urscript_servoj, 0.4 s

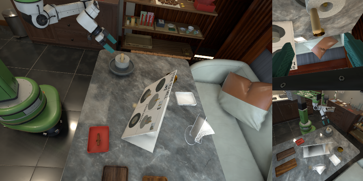R joints -33 86 72 133 -54 -93 -68, 740 -209 233, 67 -28 -69, 41 91 3, 94. Torso joints 299. Base. Camera 506 -1004 805, 33 54 -78, 92 -37 13
servoj([-0.5782, 1.4956, 1.2511, 2.3242, -0.9486, -1.6199, -1.1847])
rq_move(0)
set_torso([0.299])
set_base([0.000, 0.000, 0.0000])

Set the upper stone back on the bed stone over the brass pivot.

servoj([-0.5732, 1.5486, 1.1464, 2.3519, -1.0590, -1.6845, -1.2061])
set_base([0.000, 0.000, 0.0001])
